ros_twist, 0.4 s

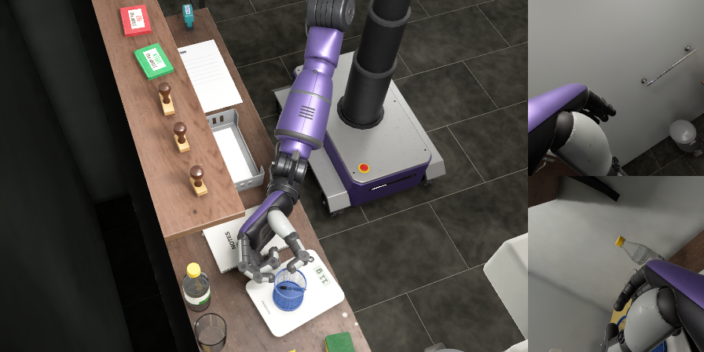R 845 -750 141, 100 3 6, 3 -99 -12, 15, tips 29 52 195, 30 112 198, 11 76 129, -17 71 114, -38 69 104. L 790 -12 667, 0 0 -100, -100 0 0, 168, tips 26 19 216, 37 -182 218, 7 -183 219, -22 -184 213, -49 -181 180. Camera 1342 -1041 1506, -49 22 -85, 36 93 3

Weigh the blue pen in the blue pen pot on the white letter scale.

right_twist: {linear: {x: -0.112, y: -0.004, z: 0.102}, angular: {x: 0.00, y: 0.00, z: 0.00}}
right_gripper: {position: 0.015}
right_thumb: {thumb_x: 0.000, thumb_y: 0.000, thumb_z: 0.000}
right_index: {index_x: 0.000, index_y: 0.000, index_z: 0.000}
right_middle: {middle_x: 0.000, middle_y: 0.000, middle_z: 0.000}
right_ring: {ring_x: 0.000, ring_y: -0.002, ring_z: 0.003}
right_little: {little_x: 0.001, little_y: 0.000, little_z: 0.002}
left_twist: {linear: {x: 0.000, y: 0.000, z: 0.000}, angular: {x: 0.00, y: 0.00, z: 0.00}}
left_gripper: {position: 0.168}
left_thumb: {thumb_x: 0.000, thumb_y: 0.000, thumb_z: 0.000}
left_index: {index_x: 0.000, index_y: 0.000, index_z: 0.000}
left_middle: {middle_x: 0.000, middle_y: 0.000, middle_z: 0.000}
left_ring: {ring_x: 0.000, ring_y: 0.000, ring_z: 0.000}
left_little: {little_x: 0.000, little_y: 0.000, little_z: 0.000}
